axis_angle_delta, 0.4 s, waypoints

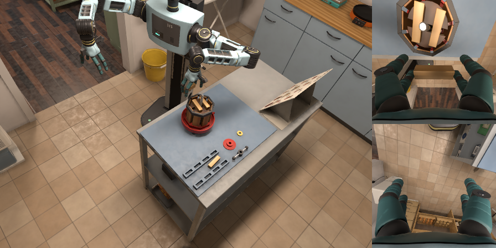R 554 -133 341, 0 0 -100, 0 100 0, 112, tips 19 -66 131, 19 66 131, -19 66 131, -19 -66 131. L 314 319 265, 1 0 -100, 97 -23 1, 97, tips 19 57 131, 19 -56 131, -19 -47 133, -19 48 133. Base. Camera 1223 767 1285, -54 -27 -80, -54 83 9

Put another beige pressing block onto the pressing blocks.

right position: 0.0 0.0 0.0; rotation: -0.06 -0.99 -0.10 0.1
left position: -2.3 2.7 -3.0; rotation: 0.00 0.05 -1.00 12.5; gripper: 9.7; thumb: 0.0 -0.1 0.0; index: 0.0 0.0 0.0; middle: 0.0 1.8 0.0; ring: 0.0 -1.7 0.0
base: 0.0 0.0 0.0
